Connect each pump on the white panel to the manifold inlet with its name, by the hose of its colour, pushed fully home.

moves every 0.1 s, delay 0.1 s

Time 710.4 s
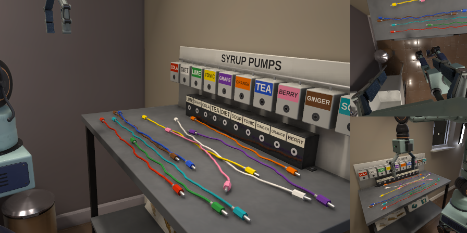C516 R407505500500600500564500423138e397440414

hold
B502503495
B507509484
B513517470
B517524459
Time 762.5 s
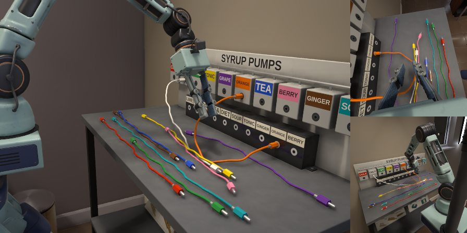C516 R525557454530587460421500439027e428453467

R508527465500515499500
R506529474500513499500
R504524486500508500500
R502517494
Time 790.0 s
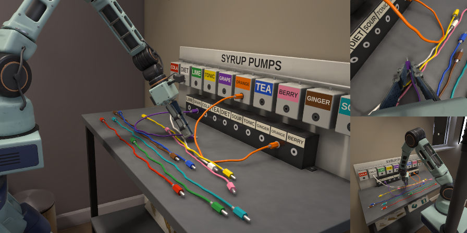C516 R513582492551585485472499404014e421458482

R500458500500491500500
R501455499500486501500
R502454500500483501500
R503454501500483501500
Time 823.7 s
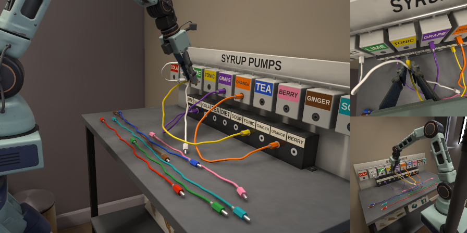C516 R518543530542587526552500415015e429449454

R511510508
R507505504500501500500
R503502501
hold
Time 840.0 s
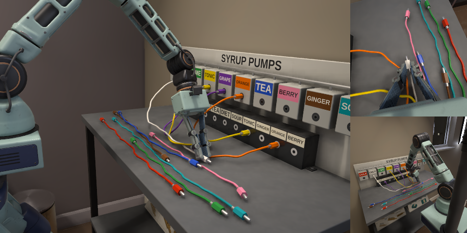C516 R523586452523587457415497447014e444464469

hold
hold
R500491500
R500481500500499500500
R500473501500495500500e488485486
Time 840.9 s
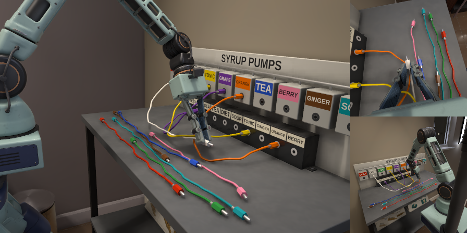C516 R522571453529587461423498437013e436455462

R501470506500482500500
R503472510500482500500
R503475515500482500500
R505480519500482500500
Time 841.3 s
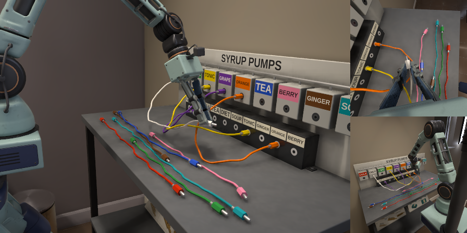C516 R523558455539587471444498417013e426448454

R507482524500481500500
R507485525500482500500
R507487526501482499500
R508488526501482499500
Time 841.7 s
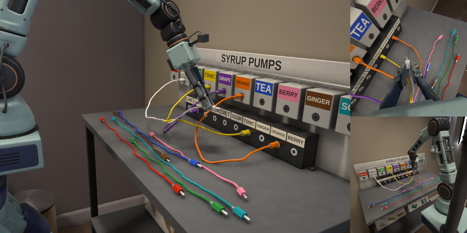C516 R525550465546587482468497405013e423446450

R508488526501481500500
R509490527501481500500
R509491527501482500500
R509491527500482500500
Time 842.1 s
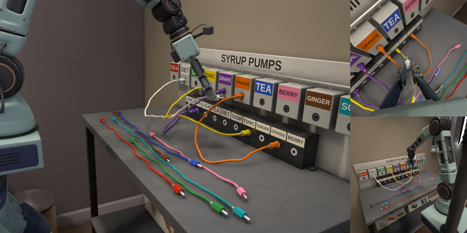C516 R529545476550587497496499400013e423446448

R509492526500482499500
R509493527501481499500
R509495527501481500500
R510501526501482500500
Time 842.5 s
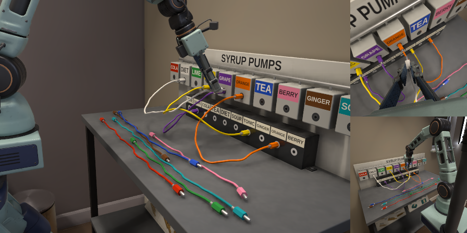C516 R533542488549586511524499403013e426447446

R510509525501483500500
R510527518501488500500
R508544511500493500500
R503552509
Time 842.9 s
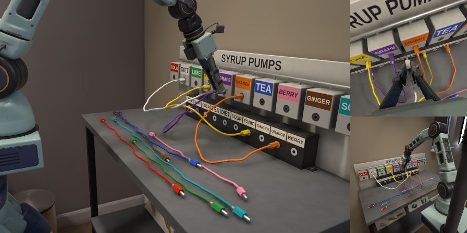C516 R538546498544587523546500411013e436451445

R498551510
R493544513
R491536516
R493526512
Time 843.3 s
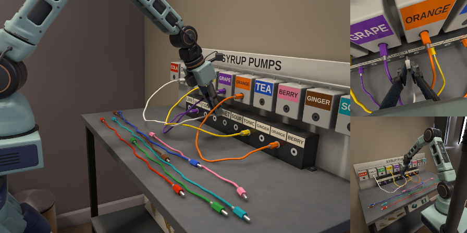C516 R538568503544587524548500412013e445458451

R496517507
R499510503
R500504501
R500501501
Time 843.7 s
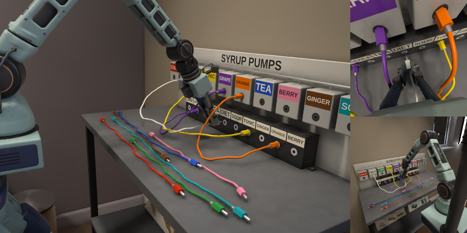C516 R536576506544587524548500412013e447461456

hold
R500500500
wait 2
R502501502
R504502504
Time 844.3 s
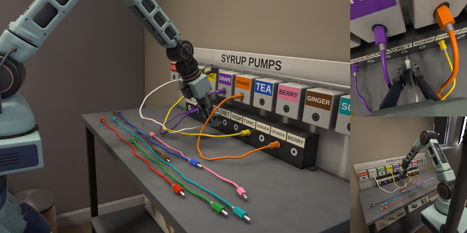C516 R536577507544587524548500412013e447461456

R505502505
R505501505
R505501504
R504500503
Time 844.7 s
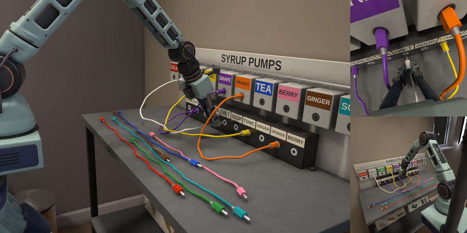C516 R538577508544587524548500412013e448462457

R505500503
R506500503
R507500503
R507500504
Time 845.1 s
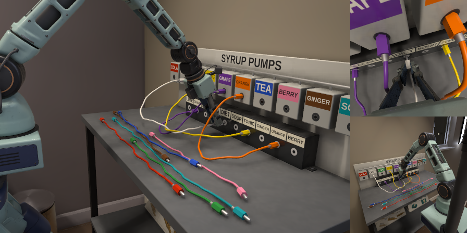C516 R540577510544587524548500412013e450463458

R505500503
R502500501
hold
hold
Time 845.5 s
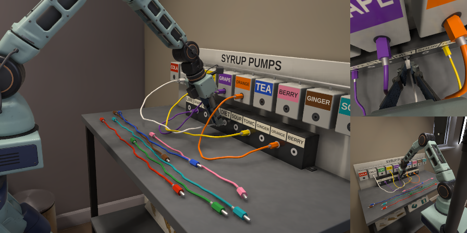C516 R541577510544587524548500412013e450464458

R506500503
R510500504
R514500506
R515499507
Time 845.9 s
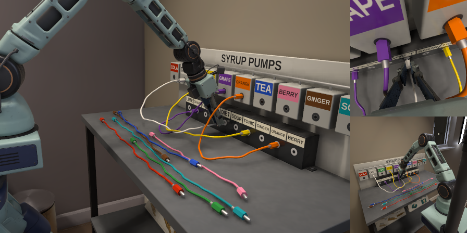C516 R542577510543587524548500412013e451465458

R517499508
R519499510
R519499510
R518499509
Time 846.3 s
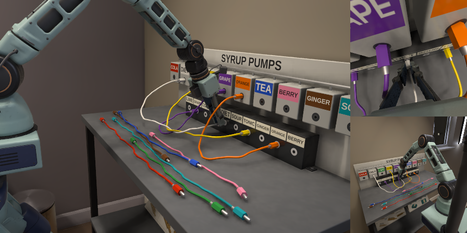C516 R542577511541589522548500412014e453467458

R513499506
R509500504
R507500502
R506500502
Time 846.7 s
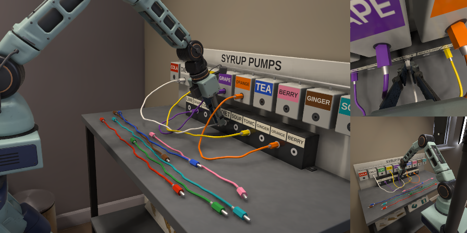C516 R542577511542588523548500412013e453466458

R506500502
hold
hold
R503500501500501499510
R500500499500500499507
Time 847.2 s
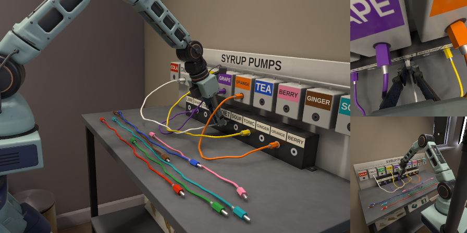C516 R542577511542588523548500412014e452466458

R494502496
R489502495500501499500
R487503494500501499500
R488502495
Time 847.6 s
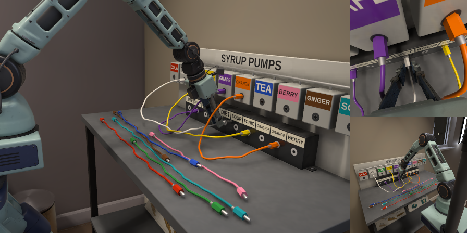C516 R540578509543587523548500412021e451464457

R493501496500501499500
hold
R500500500500500500500
R500500500500500500479
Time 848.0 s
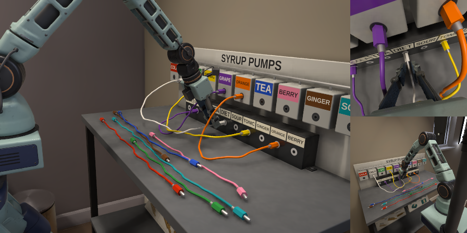C516 R537578508544587523547500412021e448462458

R500500500
hold
hold
hold
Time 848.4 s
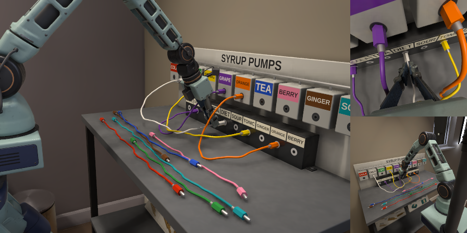C516 R537578508544587524547500412007e448462457

hold
hold
hold
hold
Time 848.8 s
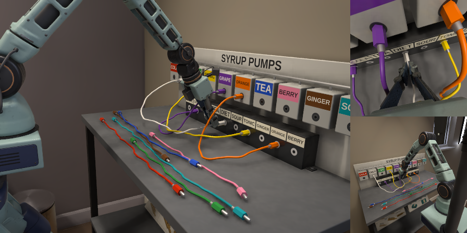C516 R537579508544587524547500412007e448462457

R503499501
R505499502
R507499504
R509499505
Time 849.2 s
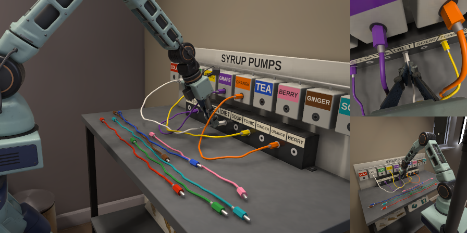C516 R537578508543587523547500412006e449463457

R511499506
R514499507
R516499508
R518499510
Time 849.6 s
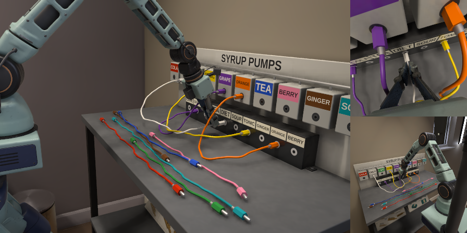C516 R537578508541588522547500412006e450463458

R520499511
R522499512
R524499513
R524500513
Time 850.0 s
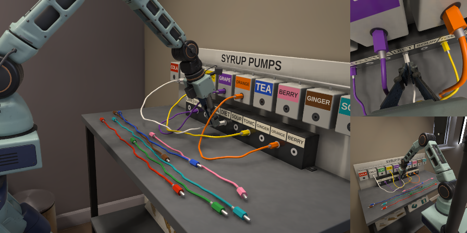C516 R538578508540589521547500412007e450464458

R503504502500500501500
R503504502500500500500
hold
hold
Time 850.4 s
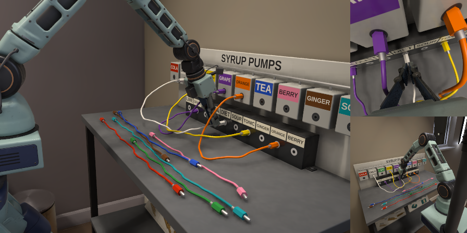C516 R538578508539590521548500412006e450464457

hold
R504504502500500500520
R503504502
hold
R503503502
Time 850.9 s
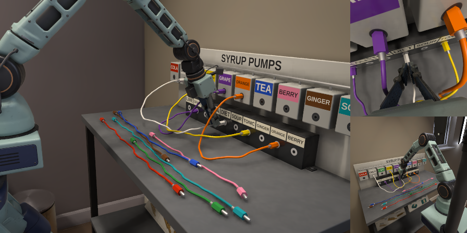C516 R538578508539590521548500412012e451464457

R502502502500500499500
R499496500
R494489498
R487478494
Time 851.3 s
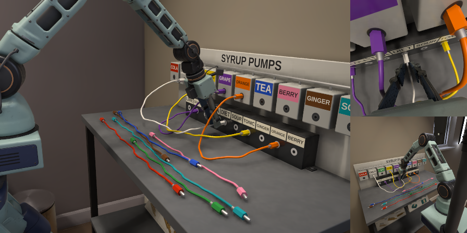C516 R538578508539590521548500412026e450464457

R482470490
R481464488500504500500
R482461488500510500500
R485462487500515500500
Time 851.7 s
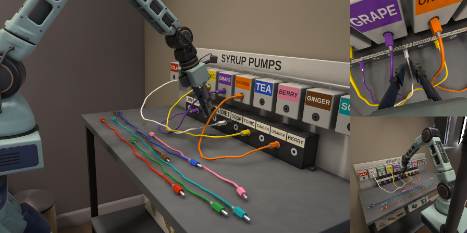C516 R531566504541589521546500411027e440455453

R489464485500517500500
R495470480500518500500
R501475473500519500500
R505484468500519500500
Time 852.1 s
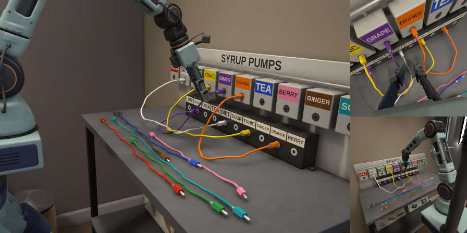C516 R526551498545589511523500403027e427448453

R506493465500518500500
R507499463499518499500
R506502463499518499500
R506504464500518500500
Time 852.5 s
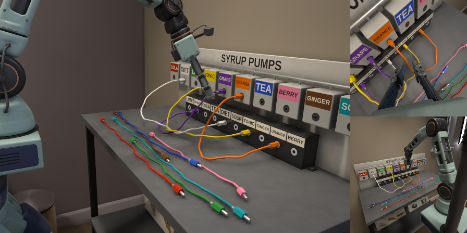C516 R528546482547588498495500400027e423447453

R507505463500519500500
R507506463499518499500
R507507464499518499500
R507507463500519499500
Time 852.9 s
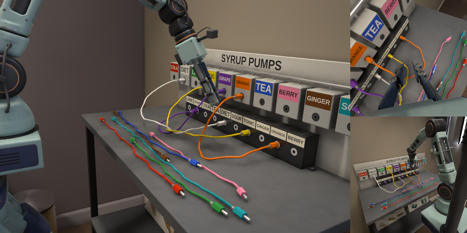C516 R531548467545588485468500405027e425448454

R508507463500518499500
R507507463499518500500
R507508464499518500500
R507509463499518499500
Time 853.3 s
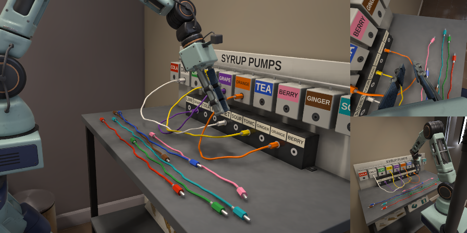C516 R534552450539588473443501418027e430450455

R507509464499518499500e517509501
R507509465499518499500
R508510464500518499500
R508511464500518500500
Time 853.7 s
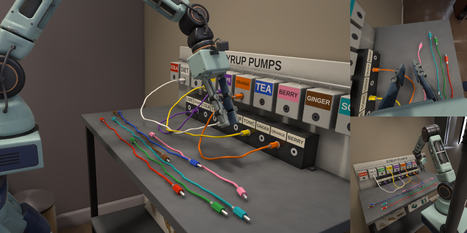C516 R537556434531587462423500437027e437454456

R508513464499518500500
R508516466499518499500
R507519468499518499500
R506521472499517499500
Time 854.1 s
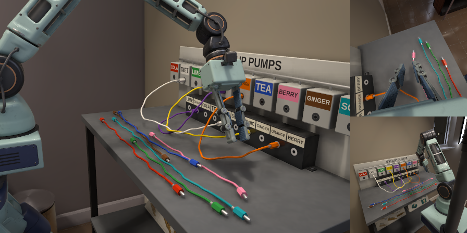C516 R540561419520587455408500460027e448462457

R505523480499514500500
R503521488500510500500
R501517494500506499500
R500510498
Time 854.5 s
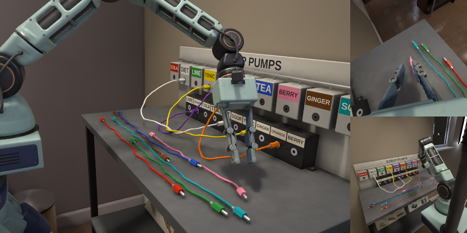C516 R542571410509587451402500481027e458471457

R500506500
hold
R500501500
hold
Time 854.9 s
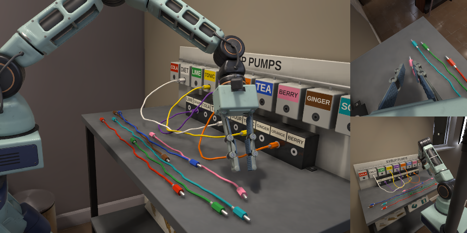C516 R542574409509587451401501483027e459473457

hold
R498506497499501500500
R497512493498502500500
R497518493497501500500
R498520494498501500500
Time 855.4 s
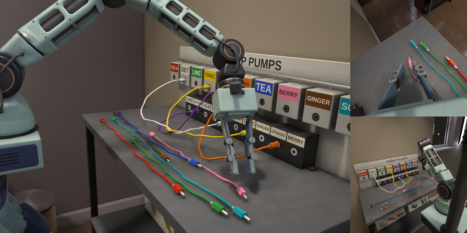C516 R541577408508586449401500485027e460474458

R499519497
R500515498
R500509500
R499505500
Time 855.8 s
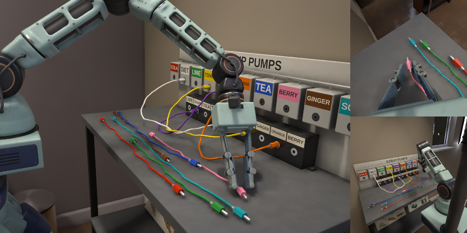C516 R541584406507585448401500486027e463479459

R500503500
R500502500
hold
R500500500499500500473
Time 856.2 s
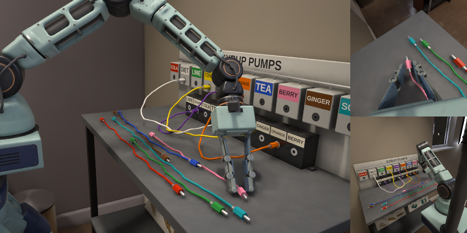C516 R541586406508585448401500486027e464479460

hold
R500500500500500500500
hold
hold
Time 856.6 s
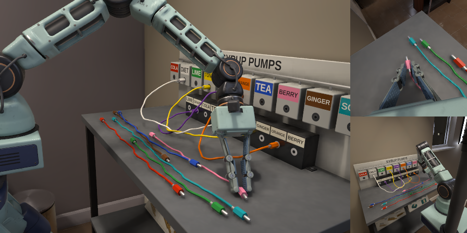C516 R541586406507585447401500486017e464480460

hold
hold
hold
hold
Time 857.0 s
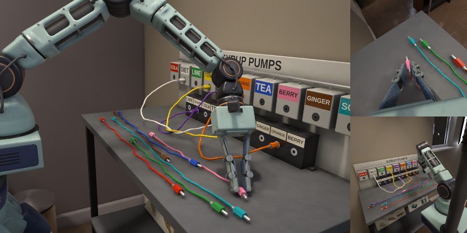C516 R540586406507585447401500486016e464479460

hold
R500491501500499500500
R501482501500497500500
R501478502500492500500
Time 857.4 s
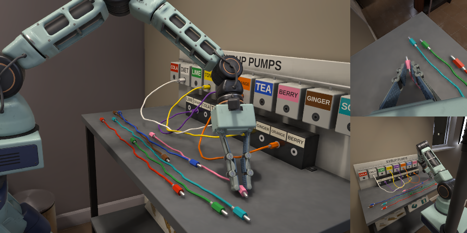C516 R541584406508585447401500484015e463479460

R501479502500488501500
R502477504500484501500
R503477504501482500500
R503477504501481500500
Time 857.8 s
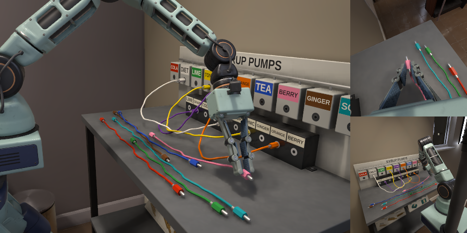C516 R541574407518585450406499465015e457470458

R504477505501481500500
R505477506500481501500
R506479507500482501500
R507480508501482501500
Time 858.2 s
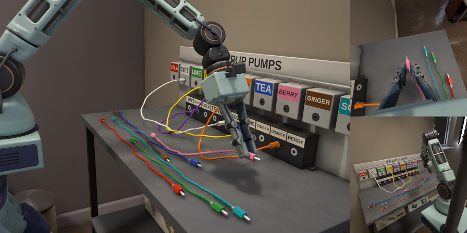C516 R543564410531585458420499440015e448461452

R508480508501481500500
R509480509501481500500
R510483510500482500500
R512484511500481500500
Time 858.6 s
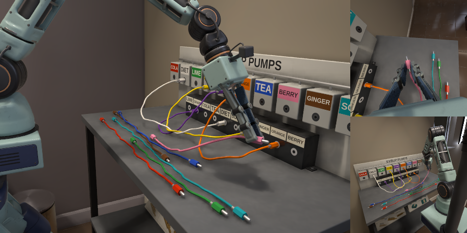C516 R547555413541586469440500420015e442455445

R512486512501481501500
R513486513501481501500
R513488513500481500500
R514490514500481500500
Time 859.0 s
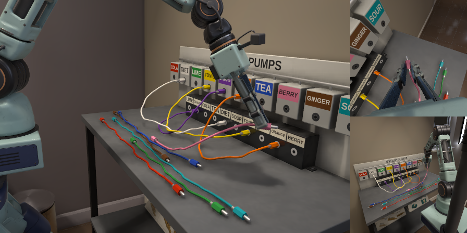C516 R552549419547586482465500406015e440453437

R515490514501481500500
R515491514501481500500
R514491514500481500500
R515491514500481500500
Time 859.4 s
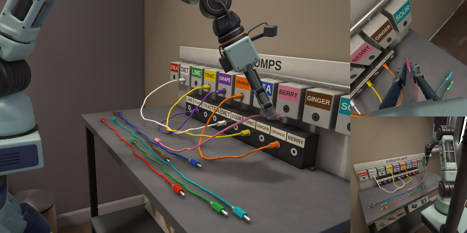C516 R559545425551586497493500400015e441454430

R516492515500481501500
R516494515500482500500
R516496516500481500500
R516501514500481500500
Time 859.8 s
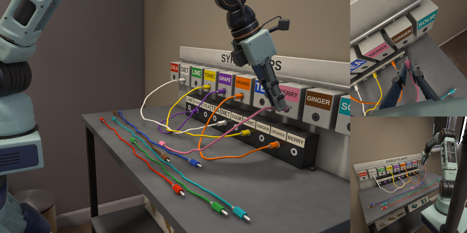C516 R566541432549587511522500402015e446458423

R516507513500482500500
R514522511500486500500
R511536508500490500500
R507547505500494500500
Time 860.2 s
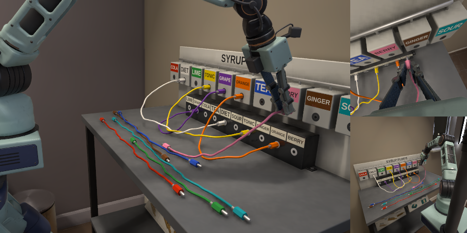C516 R572548437544587522545500410015e455467418

R503552502
R500549501
R499543500
R500530499
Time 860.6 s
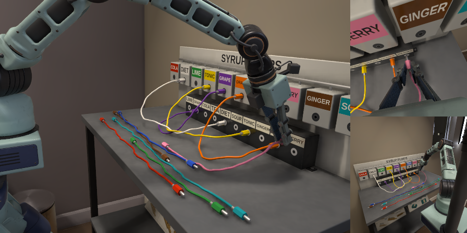C516 R574569438543587524548500412015e462475415

R500519500
R500510500
R500505501
R500501500
